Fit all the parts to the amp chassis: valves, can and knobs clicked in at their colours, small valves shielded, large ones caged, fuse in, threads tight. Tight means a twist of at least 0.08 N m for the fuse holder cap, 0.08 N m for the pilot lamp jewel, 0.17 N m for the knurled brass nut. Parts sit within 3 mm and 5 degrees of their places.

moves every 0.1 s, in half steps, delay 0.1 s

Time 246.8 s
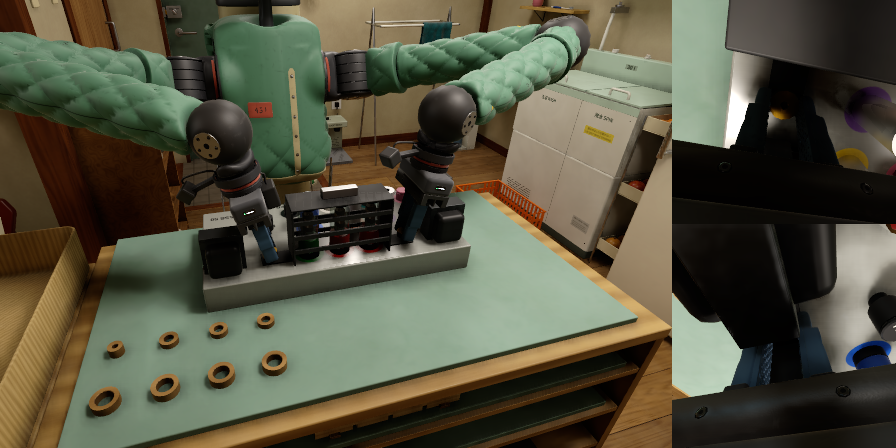C531 R474599391524597504483500599022e341522424 L531599406476597496484501599024e627531504

R499496504500586500500e519460507 L499498502500584500500e480520459
R499496504500552500500 L499498502498550499500
L501498503498518499500
R499496504500504500500
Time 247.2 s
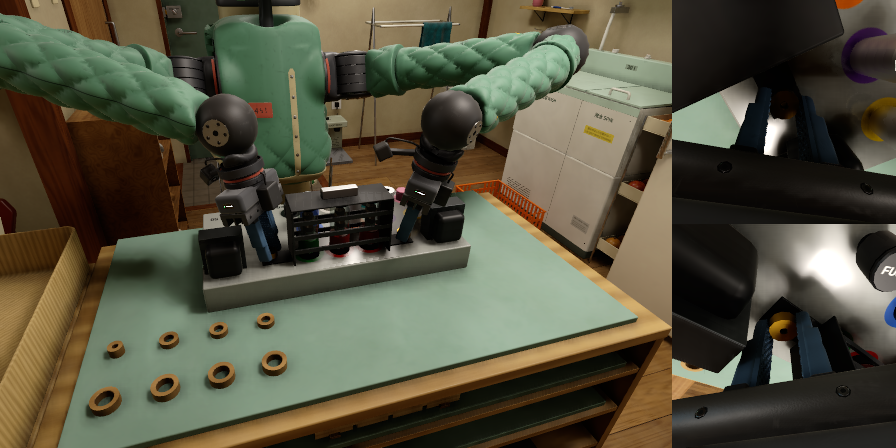C531 R474599390523597491538500593022e342514426 L531599407477597509538501593024e624534499

hold
hold
R499496504500464500510 L499498502500462500510
R499496504500426500507 L499498502500426500505e509492516
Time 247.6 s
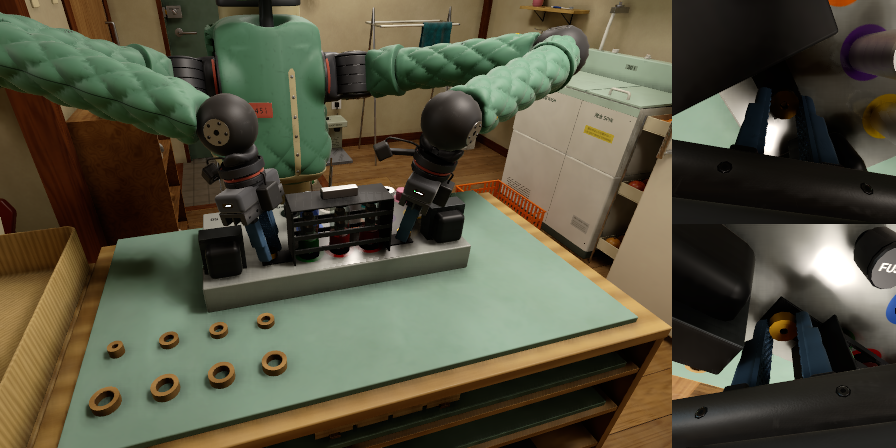C531 R474599390522597490539500592022e342514426 L531599407477597509539501592024e624534499

R500496504500412500500 L499498502500412500500
R499496504500412500500e513546479 L499496502500410500500e506484513
R499498504500412500500 L500498500500412500500
R499498502500410500500 L500496500500412500500e496474505
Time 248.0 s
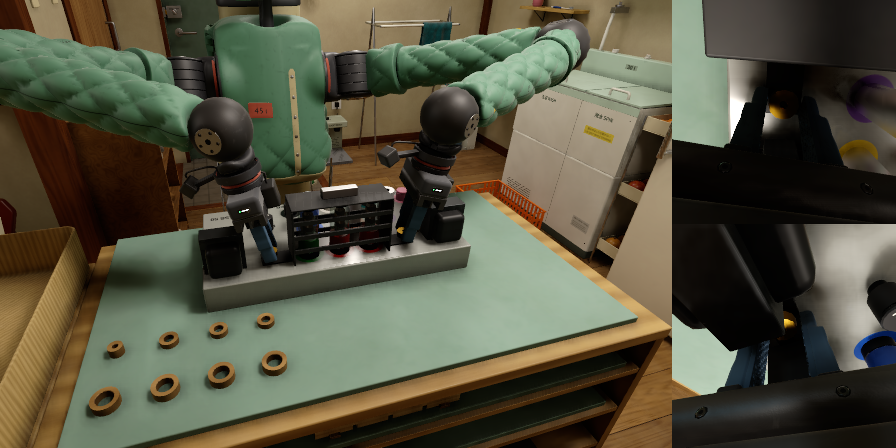C531 R473598391524597505480500598029e341523424 L531599407476597495480500598029e627531504

R499500502500412500500 L500498500500412500500
R499498502500424500485e532528479 L499496502500424500485
R497498501500486500500 L499496504500486500500
R499496502500552500500e493488506 L499496502500552500500e499520487
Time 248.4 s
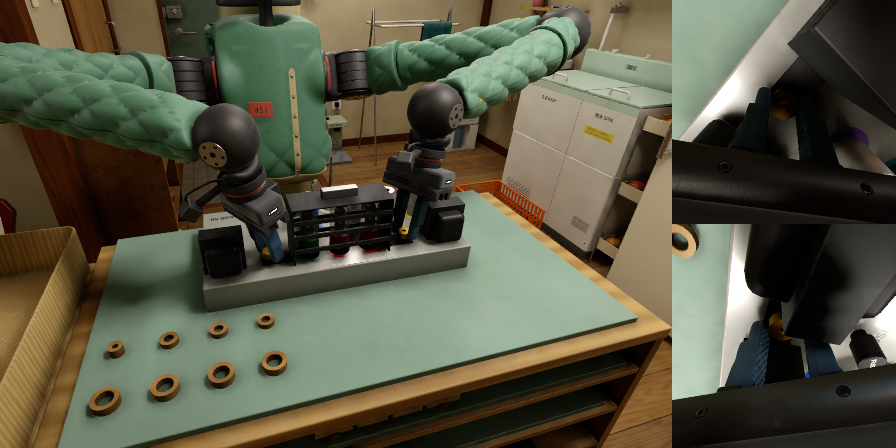C531 R473599391516597518426500567029e345529420 L531599406484597482426500567023e626525507

R497496501500582500500 L497496501500582500500
R497496501498590499500 L497496501500590500500e495534474
R497496501500590500500 L499496502498590499500
R499496502500592500500e504462510 L499496502498590499500e486528466
